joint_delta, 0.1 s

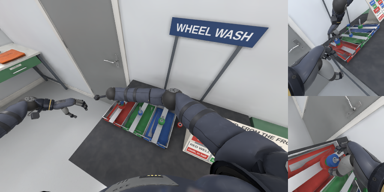R joints 67 -6 -92 60 31 -72 75, 603 104 120, 1 -10 -99, 100 2 1, 62, tips 15 8 124, 24 85 125, 6 85 125, -10 40 66, -21 40 59. L joints 42 64 -55 75 130 -64 -70, 504 343 166, -10 -34 -93, -50 83 -25, 60, tips 15 -9 124, 21 -84 125, 4 -84 125, -13 -84 122, -27 -86 109. Torso joints 848. Base. Head -8 50. Camera 127 -10 715, 64 -9 -77, -14 -99 0

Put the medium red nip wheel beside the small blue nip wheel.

R516509515528510474493501t500500500i500501500m500500500r500500500l500500500 L500500500500500500500499t500500500i500500500m500500500r500501500l500501501 B500500500
